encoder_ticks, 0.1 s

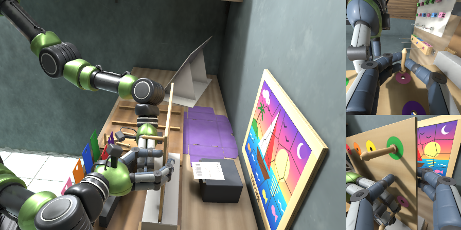R joints 41 20 87 94 -105 18, 637 -395 228, 91 41 0, 41 -91 0, 30, tips 0 -25 145, 12 23 147, -12 23 147. L joints -36 51 43 30 -75 -62, 603 -371 165, -7 -97 -25, 4 25 -97, 3, tips 0 11 146, 12 -10 147, -12 -10 147. Torso joints 585. Base. Camera 565 -845 614, 16 85 -50, 99 -13 9
2513,2274,3038,3122,858,2247,30,0,-25,145,12,23,147,-12,23,147,1635,2631,2540,2391,1196,1348,3,0,11,146,12,-10,147,-12,-10,147,585,0,0,2048

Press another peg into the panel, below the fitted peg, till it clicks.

2513,2274,3038,3122,857,2247,30,0,-25,145,12,22,147,-12,22,147,1637,2652,2501,2389,1211,1340,0,0,3,142,12,-4,145,-12,-4,144,585,0,0,2048
